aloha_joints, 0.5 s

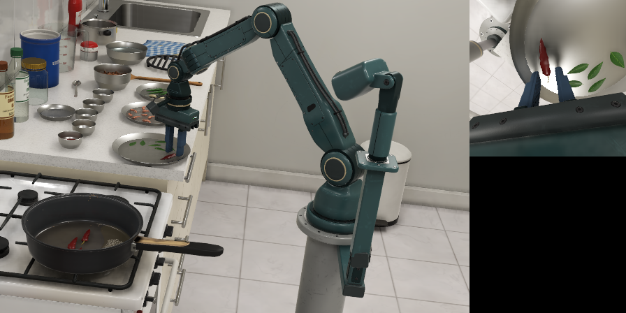R joints 33 36 95 0 48 -93, 415 -268 22, 0 0 -100, 87 -50 0, 25. Camera 228 1644 840, 1 -92 -39, -99 -6 10
[0.573, 0.636, 1.665, 0.000, 0.843, -1.621, 0.23]

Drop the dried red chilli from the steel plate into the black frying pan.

[0.574, 0.649, 1.663, -0.001, 0.832, -1.614, 0.20]
